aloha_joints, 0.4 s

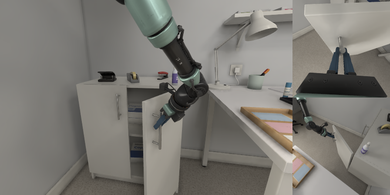R joints -18 -42 40 77 82 -58 61, 137 -103 692, 40 48 -78, 77 -64 0, 12. Torso joints 720. Camera -371 -158 956, 94 19 -27, 20 -98 -1
[-0.311, -0.732, 0.699, 1.342, 1.432, -1.018, 1.067, 0.15, 0.720]

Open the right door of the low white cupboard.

[-0.584, -0.702, 0.987, 1.084, 1.499, -1.162, 0.883, 0.00, 0.720]
